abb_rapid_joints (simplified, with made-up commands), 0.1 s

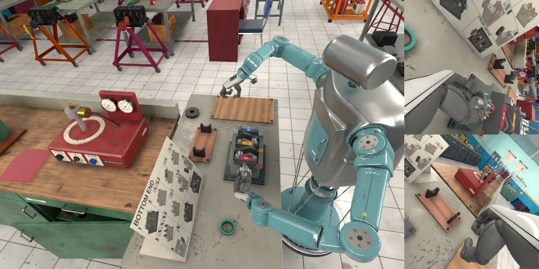R joints 111 57 -91 116 68 -77 61, 521 -239 202, 0 0 -100, 100 1 0, 13, tips 17 27 107, 17 66 108, 6 44 74. L joints 60 67 -71 99 134 -42 60, 475 183 88, -15 -99 0, -58 8 81, 37, tips 15 -20 124, 24 -72 126, 7 -72 126. Torso joints 287. Base. Camera 561 781 938, 9 -71 -70, -100 -6 -7
T_ROB_R: MoveAbsJ [110.7,57.3,-90.7,116.5,68.5,-77.1,61.4], v10, fine, tool0;
T_ROB_R: g_MoveTo 12.5;
T_ROB_R: Set_thumb [17.1,27.5,106.7];
T_ROB_R: Set_index [17.2,66.4,108.1];
T_ROB_R: Set_middle [6.4,43.7,73.7];
T_ROB_L: MoveAbsJ [59.7,66.6,-71.2,99.2,134.2,-41.8,59.8], v10, fine, tool0;
T_ROB_L: g_MoveTo 36.6;
T_ROB_L: Set_thumb [15.2,-20.3,124.4];
T_ROB_L: Set_index [24.1,-71.7,125.7];
T_ROB_L: Set_middle [6.6,-72.1,125.6];
Set_torso [287.3];
Set_base [0.0,0.0,0.0];

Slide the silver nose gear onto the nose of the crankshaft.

T_ROB_R: g_MoveTo 12.6;
T_ROB_R: Set_thumb [16.5,26.9,106.6];
T_ROB_R: Set_index [17.6,66.9,108.0];
T_ROB_R: Set_middle [6.3,43.8,73.1];
T_ROB_L: MoveAbsJ [59.8,66.5,-71.2,99.3,134.1,-41.8,59.9], v10, fine, tool0;
T_ROB_L: g_MoveTo 31.6;
T_ROB_L: Set_thumb [15.2,-24.3,123.9];
T_ROB_L: Set_index [23.6,-68.8,125.2];
T_ROB_L: Set_middle [6.6,-69.6,125.1];
